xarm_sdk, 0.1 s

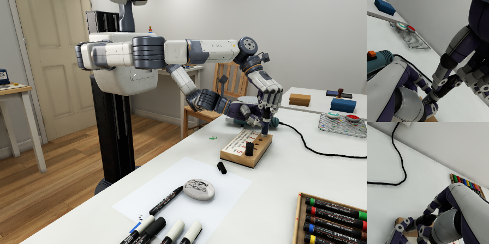R 720 -34 117, 4 0 -100, 94 -35 3, 8, tips 16 30 124, 15 61 125, 7 46 62, -10 43 56, -22 42 51. L 714 -30 74, 85 -40 -34, -43 -90 0, 8, tips 15 -30 124, 16 -60 125, 6 -45 62, -10 -43 56, -22 -42 51. Base. Camera 881 -791 350, -52 78 -35, 83 55 0
right.set_servo_cartesian([719.7, -33.5, 116.5, 178.0, -0.5, 69.6])
right.set_gripper_position(73)
right.move_thumb(15.9, 30.2, 124.2)
right.move_index(15.4, 61.2, 125.5)
right.move_middle(6.6, 45.5, 62.5)
right.move_ring(-10.4, 43.0, 56.1)
right.move_little(-21.9, 42.1, 50.9)
left.set_servo_cartesian([713.6, -30.0, 74.4, -179.8, -69.9, -25.4])
left.set_gripper_position(71)
left.move_thumb(14.7, -29.8, 124.4)
left.move_index(15.5, -60.5, 125.2)
left.move_middle(6.5, -45.2, 62.3)
left.move_ring(-10.0, -43.2, 55.7)
left.move_little(-22.0, -42.0, 50.6)
base.move(0.0, 0.0, 0.0)

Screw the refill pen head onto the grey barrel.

right.set_servo_cartesian([719.5, -33.9, 115.5, 177.8, 0.0, 43.6])
right.set_gripper_position(0)
right.move_thumb(17.1, 46.3, 119.2)
right.move_index(18.6, 44.1, 119.4)
right.move_middle(6.6, 45.5, 62.6)
right.move_ring(-10.7, 42.3, 56.9)
right.move_little(-21.5, 42.1, 50.8)
left.set_servo_cartesian([713.9, -29.1, 74.4, -179.8, -69.8, -25.4])
left.set_gripper_position(0)
left.move_thumb(16.8, -43.0, 121.4)
left.move_index(16.7, -50.5, 122.0)
left.move_middle(6.4, -45.2, 62.2)
left.move_ring(-10.1, -43.5, 55.6)
left.move_little(-21.6, -42.0, 50.5)
base.move(0.0, 0.1, 0.0)
